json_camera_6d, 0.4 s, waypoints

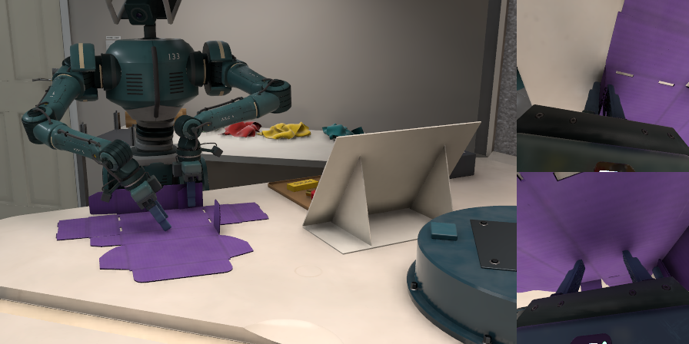R -241 124 1523, 50 79 35, -25 -25 93, 69. L -188 81 1658, 0 96 27, 27 26 -93, 13. Base. Camera 542, -1 -96 -27
{"right": {"position": [-0.241, 0.124, 1.523], "rotation": [-0.828, 0.556, -0.068, -0.247, -0.255, 0.935], "gripper": 0.069}, "left": {"position": [-0.188, 0.081, 1.658], "rotation": [0.962, -0.077, 0.262, 0.273, 0.257, -0.927], "gripper": 0.013}, "base": [0.000, 0.000, 0.000]}

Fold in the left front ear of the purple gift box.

{"right": {"position": [-0.242, 0.131, 1.527], "rotation": [-0.833, 0.549, -0.068, -0.246, -0.258, 0.934], "gripper": 0.070}, "left": {"position": [-0.188, 0.040, 1.642], "rotation": [0.962, -0.070, 0.264, 0.274, 0.254, -0.928], "gripper": 0.030}, "base": [0.000, 0.000, 0.001]}
